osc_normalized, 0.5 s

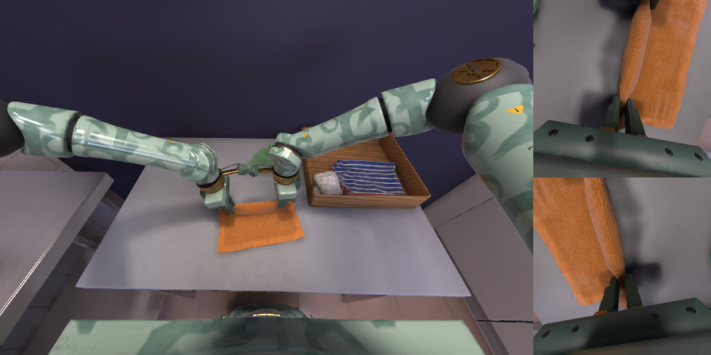R 443 -47 839, -6 1 -100, 99 11 -6, 12. L 423 112 839, -4 -22 -97, -99 -11 6, 11. Base. Head 0 52. Camera 153 0 1338, 62 0 -79, 0 -100 0

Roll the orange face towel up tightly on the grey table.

[0.175, -0.006, 0.016, 0.028, -0.375, -0.157, 0.81, 0.301, 0.013, 0.016, 0.039, -0.365, -0.166, 0.83, 0.000, 0.000, 0.000, 0.000, 0.000]
